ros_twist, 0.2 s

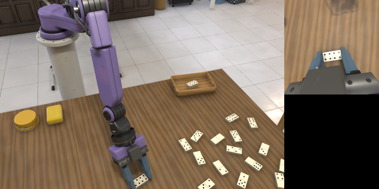R 528 -307 19, 48 -25 -84, -46 -89 0, 47. Camera 713 -635 675, -35 66 -66, 89 46 -1

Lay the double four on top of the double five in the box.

twist: {linear: {x: -0.001, y: 0.067, z: 0.100}, angular: {x: 0.00, y: 0.00, z: 0.00}}
gripper: {position: 0.037}
